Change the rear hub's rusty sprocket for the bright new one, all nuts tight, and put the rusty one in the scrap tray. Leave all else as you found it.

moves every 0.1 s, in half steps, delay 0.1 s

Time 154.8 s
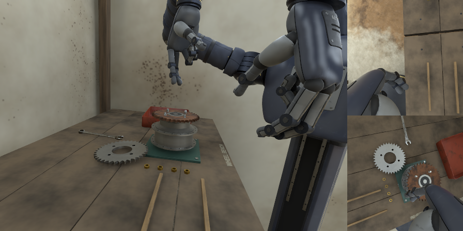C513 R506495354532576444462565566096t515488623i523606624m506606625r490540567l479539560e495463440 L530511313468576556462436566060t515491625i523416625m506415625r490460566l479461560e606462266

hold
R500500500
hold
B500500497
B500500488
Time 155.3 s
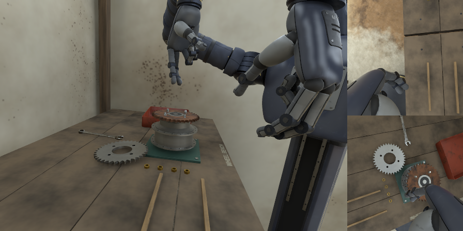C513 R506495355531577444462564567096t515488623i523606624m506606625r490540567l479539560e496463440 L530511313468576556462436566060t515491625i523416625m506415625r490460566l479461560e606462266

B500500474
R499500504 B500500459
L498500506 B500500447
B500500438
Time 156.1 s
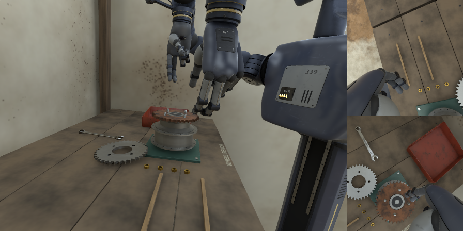C513 R501496397510577437487564576096t515488623i523606624m506606625r490540567l479539560e518463478 L508511350489576564487436575060t515491625i523416625m506415625r490460566l479461560e566462278

B500500436
B500500445
L501500498 B500500457
B500500470
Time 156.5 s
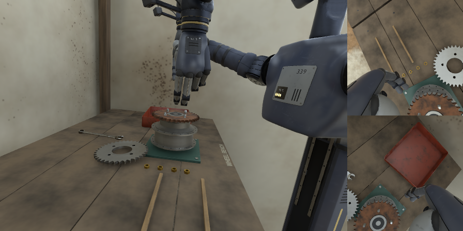C513 R503496414501577436498564577096t515488623i523606624m506606625r490540567l479539560e534463494 L503511367499577564498436577060t515491625i523416625m506415625r490460566l479461560e548462289

L501500496 B500500484
R499500494 L501500496
L501500496
hold
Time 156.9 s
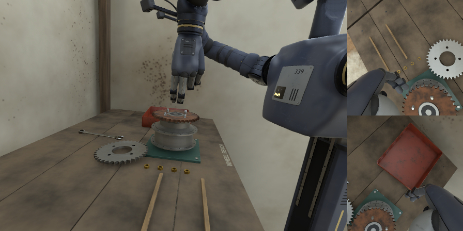C513 R503496417499577436501564577096t515488623i523606624m506606625r490540567l479539560e537463496 L503511369500577564501436577060t515491625i523416625m506415625r490460566l479461560e545462291

hold
hold
R501508496t500504501i500493501m500496500
R500518487t500512501i500485501m500488500e499492494
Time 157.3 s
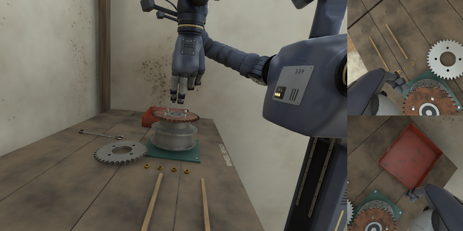C513 R503496416499577436500564577096t515489623i523603625m506605625r490540567l479539560e537463496 L503511369500577564501436577060t515491625i523416625m506415625r490460566l479461560e545462290

R499532476i500486501m500488500e498488490 L500500497
R500542469t500513500i501489500m500488500e489498485
R501548467t500511500i501496500m500489500e483508483
R499546470t500506500i500497500m500495500
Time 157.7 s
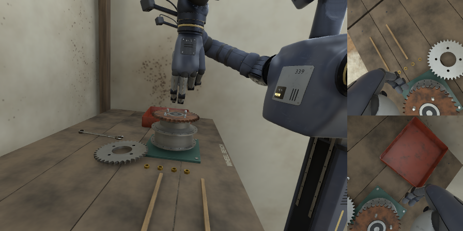C513 R503506409499577436500564577066t515507624i524587626m506587625r490540567l479539560e534463493 L503511369500576564501436576060t515491625i523416625m506415625r490460566l479461560e545462290

R501536477t500504500i500497500m500496500
R500522484t500507500i500496500r500500499l500500499
R501510493500498500500t500502500i500499500
hold
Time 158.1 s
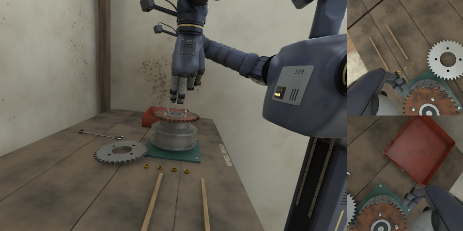C513 R503511407500577436500564577058t515511624i524584626m506585625r490540566l479539559e532464491 L503511369500576564501436576060t515491625i523416625m506415625r490460566l479461560e545462290

hold
hold
Rt500499500
hold
L502500501
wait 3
R501510498 L502510501
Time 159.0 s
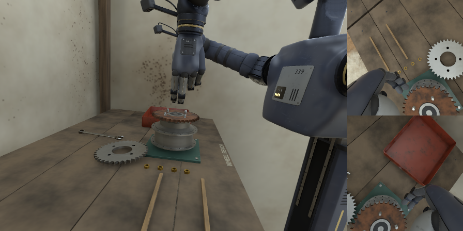C513 R503510407500577436500564577061t515509624i524585626m506585625r490540566l479539559e532464491 L503511369500576564501436576060t515491625i523416625m506415625r490460566l479461560e545462290

R503524497 L500524503
R501542496 L501542506
R499554494 L502554507
R502556494 L502554507
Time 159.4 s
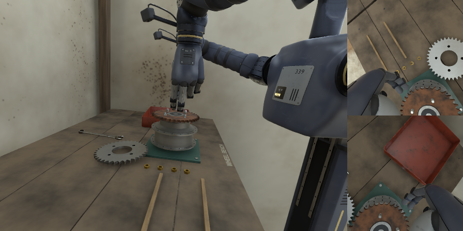C513 R503520405500577436500564577061t515509624i524585626m506585625r490540566l479539559e531468491 L503521370500577564501436577060t515491625i523416625m506415625r490460566l479461560e543465290

R502548494 L501548506
R502534494 L502534507
R502520491 L502520510
R500510487 L501508511
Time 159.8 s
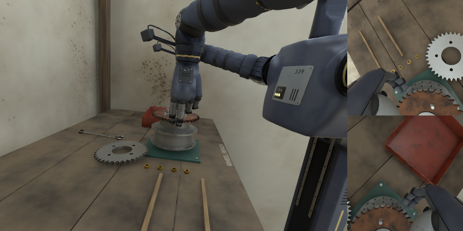C513 R504527404500577436500564577061t515509624i524585626m506585625r490540566l479539559e529471490 L503527372501576564501436576060t515491625i523416625m506415625r490460566l479461560e542469291

R500502484 L500504516
R501500483 L499500517
R501500483e493494486 L502500517
R499498486i500499500e495492488 L502498517
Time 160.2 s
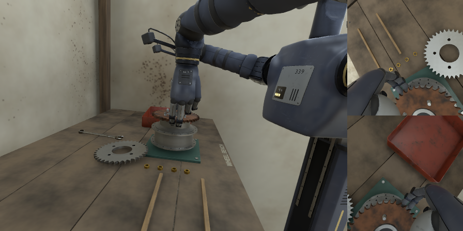C513 R504527401500577437500563577064t515509624i524588625m506588625r490540566l479539559e527471487 L503527375500577564500436577064t515491625i524411625m506412625r490460566l479461560e540469294

R499498486m501497500e495494488 L502498517
R500494487497500500500i500495500m501494500 L500494516i500506501m500505500
R500490490i499493500m501492500 L500490513i500509501m500507500
R500482490i499491500m501490500 L501482511i499511501m500509500
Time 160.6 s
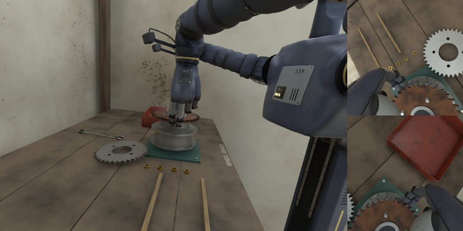C513 R504526400500578437501563578067t515509624i524591625m506591625r490540566l479539559e527470486 L503527376500578563500437578068t515491625i525408625m506409625r490460566l479461560e540468295

R500474490i499490500m500489500 L502472510i499513501m500511500
R498464490i499489500m500487499 L501462508i499515501m500512500e505480504
R496458486i499488500m500486499 L496458507i499516500m500514499e506476505
R483460476i499487500m500484499 L484462497i498517500m500514499
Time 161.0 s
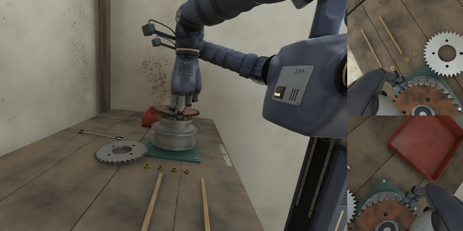C513 R503520400500578437501563578067t515509624i524590625m506591625r490540566l479539559e527467485 L502520375500578563500437578067t515491625i525409625m506410626r490460566l479461560e541465295

R467468465i498486500m500484499 L467468486i498517499m500514498
R449478448i498485500m500483498 L449478474i498517499m500514498
R437488438m500483498 L438488465i498517499
R431494438i499489499m500487498 L432496454m500503500
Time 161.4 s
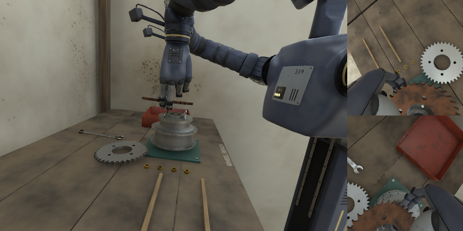C513 R491515389500577436500564577051t515509624i523575625m506574624r490540566l479539559e523466475 L490516367501577564500436577052t515491625i523425625m506423624r490460566l479461560e541465294

R429496447i501505500m500505501e476500428 L429496447i500504500m500495501
R428496449i501509501m500510502e480498427 L429494447i500500501m500494501
R429496447m500510501 L432494447i501493501m500496500
R429498447i500504500 L431498446i501490500m500497500
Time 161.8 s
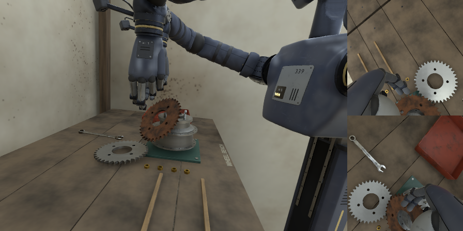C513 R477515379500577436500564577058t515509624i524583626m506582625r490540566l479539559e518466458 L477515357501576565501435576055t515491625i523425625m506417625r490460566l479461560e539468296

R429498447 L429498447i501491500
R433496450 L433498450
R439498455 L440498456
R454498465 L455496466i500499500
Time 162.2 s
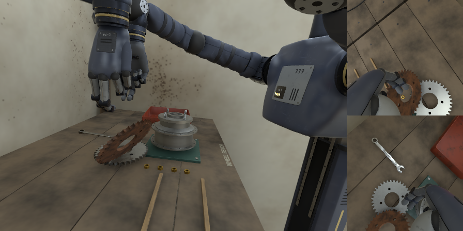C513 R462514368501577436500564577060t515509624i523584625m506584625r490540566l479539559e517469438 L462515346501576565500435576060t515491625i524416625m506416625r490460566l479461560e535470302

R469498477 L471498479
R485498490 L486498491
L496498499
hold
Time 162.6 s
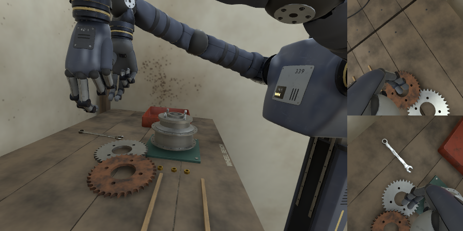C513 R458514365500577436500564577060t515509624i523584625m506584625r490540566l479539559e517471430 L458514343501576564501436576061t515491625i524416625m506416625r490460566l479461560e534471305

hold
hold
hold
hold
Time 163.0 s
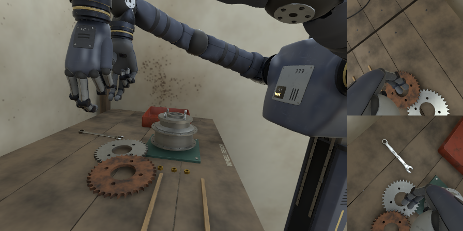C513 R458514365500577436500564577060t515509624i523584625m506584625r490540566l479539559e517470430 L458514343500577564501436577061t515491625i524415625m506416625r490460566l479461560e534471305

hold
Li500499500
Lt500504500i498494501m499511496
Lt500512500i495488500m498529482
Lt500515500i494483499m499536465
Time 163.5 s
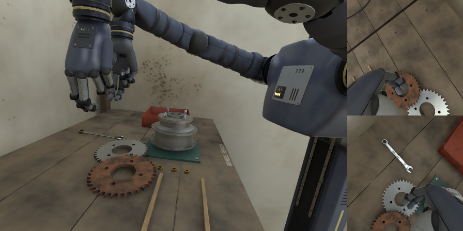C513 R458514365500577436500564577060t515509624i523584625m506584625r490540566l479539559e517470430 L458514343500577564501436577061t515496625i522409626m505430619r490460566l479461560e534471305

Lt500514499i494489499m501525460
Lt500511498i496492498m501511474
Rt500498500 Lt500507498
Lt500506498m500501493
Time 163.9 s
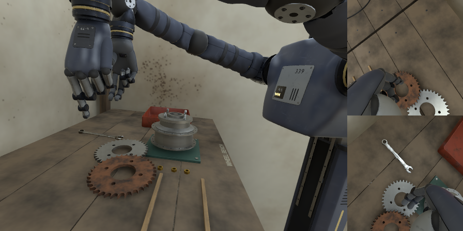C513 R458514365500577436500564577059t515511624i523584625m506584625r490540566l479539559e517470430 L458514343500576565501435576069t515510624i515395624m506456579r490460566l479461560e534471305

Rt500497500 Lt500505498
R505498504 L502502501499504502500t500491501i500507502
R515494513t500496500 L503502497499510504500t500485500i500512501
R530488530 L503504490496522507500t500484497i500512501e507496485
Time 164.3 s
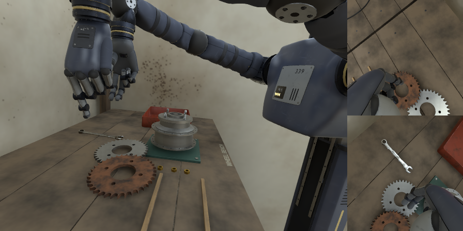C513 R460514366500577436500564577061t515508624i523584625m506584625r490540566l479539559e517470433 L458515343502577564504436576058t515503624i515403626m506456574r490460566l479461560e534471304

R545482550t500499500e500474588 L504506483494536513500t500488491i500508498e514494473
R556478564t500501500e507470602 L507508479494546516500t501487484i500509489
R564474571 L508508475495550519500t500493489i500512482
R567474570 L509510474493552521500t500495492
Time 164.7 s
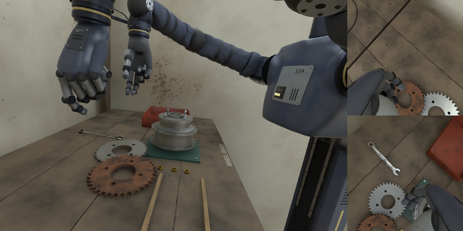C513 R473509381499576435500565576061t515508624i523584625m506584625r490540566l479539559e518464454 L460517337514581558541442571032t516486609i515421611m506456574r490460566l479461560e538471297

R562476566t500501500 L509510474493552521500t500496497i500500502r500500499l500500499
R553480559 L508510475495552519500t500499498i500498501
R538484542 L508510475495552519500t500499501i501504497
R522492523 L508510475495552519500t499495501i501509493m501500497r500499498l500499498e521508465
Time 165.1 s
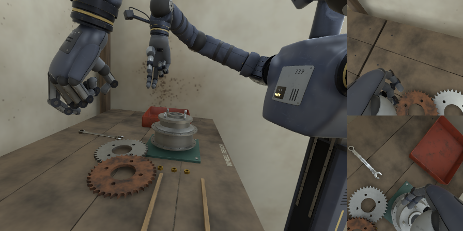C513 R483505392499576435500565576061t515509624i523584625m506585625r490540566l479539559e523462471 L462519332522585548570452553030t516484607i516422610m506456574r490460566l478461559e542474288

R509498508 L507510472495552519500t500500499i500499500m501500500r500500501l501500500e524508465
R502498501 L509510474495552519500t500502499i500497499m500500501r500500501e522514467
R500500500 L511512478493552521500l500500501e521516468
L514514483493552521500
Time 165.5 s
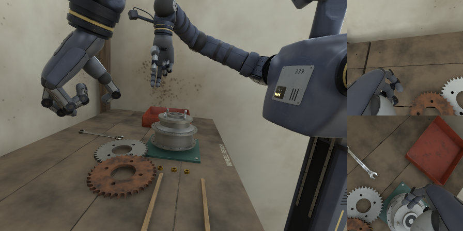C513 R484505393500577436500564577061t515509624i523584625m506585625r490540566l479539559e523462472 L464522326525591534591466522029t516484607i516422608m506456574r490460566l479461559e547477281

L518520491495554519500
L523528501495554519500
L528532507495552519500
L530534511495552519500
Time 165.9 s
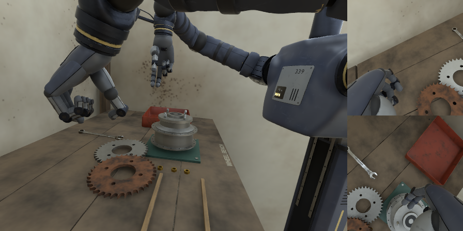C513 R484505393500577436500564577061t515509624i523584625m506585625r490540566l479539559e523462472 L469528325522596518596482479030t516484607i516422607m506456574r490460566l478461559e552483274

L531536513495552519500
L531536513495552519500e522522479
L530536511495552519500
L531536510495552519500
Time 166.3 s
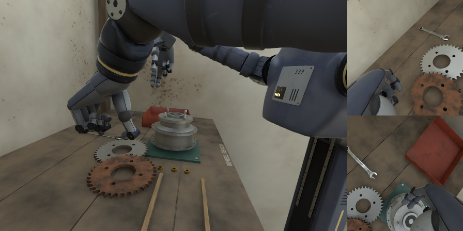C513 R484505393500577436500564577061t515509624i523584625m506585625r490540566l479539559e523462472 L476536328512599507582494444030t516484607i516422607m506456574r490460566l478461559e557488270

L531538510495552519500
L528542510496548517500
L524548509496540515500
L516548506497526510500
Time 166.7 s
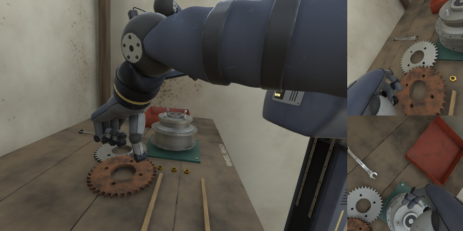C513 R484505393500577436500564577061t515509624i523584625m506585625r490540566l479539559e523462472 L480545329502600501562500421030t516484607i516422607m506456574r490460566l478461559e560495267

L507542504499514504500
L502528501e499506502
L500512500
L500502500
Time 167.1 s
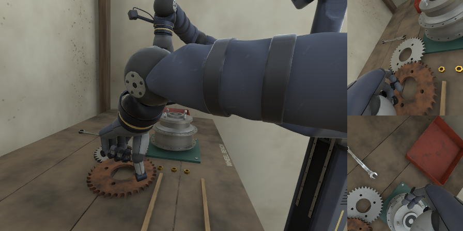C513 R484505393500577436500564577061t515509624i523584625m506585625r490540566l479539559e523462472 L481551329500600500557500418030t516484607i516422607m506456574r490460566l478461559e560497267

hold
hold
L500508500
L500518500
L500528500
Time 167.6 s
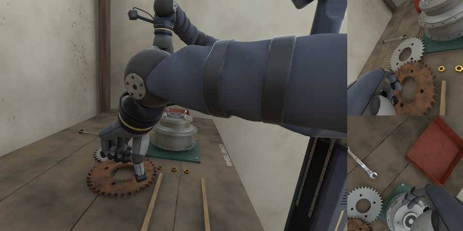C513 R484505393500577436500564577061t515509624i523584625m506585625r490540566l479539559e523462472 L481553329500600500557500418030t516484607i516422607m506456574r490460566l478461559e560498267

L498534499499498502500
L500534497
L500526500
L500522500
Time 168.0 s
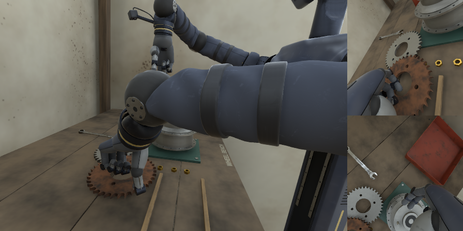C513 R484505393500577436500564577061t515509624i523584625m506585625r490540566l479539559e523462472 L481560329499600500557500418030t516484607i516422607m506456574r490460566l478461559e560501268

L500518500
L500514500
L500510500
hold
